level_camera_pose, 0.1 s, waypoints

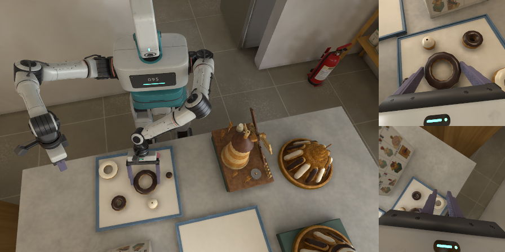R -475 890 284, -21 97 -15, -58 0 81, 32. L -196 1173 286, 2 82 -57, -100 0 -5, 116. Base. Camera 1204, 1 89 45, 100 -2 0
R381722321479597485442500581032 L451793321502582443400500495116 B500500500

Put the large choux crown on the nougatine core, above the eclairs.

R381723321 L451793321503582443400500495113
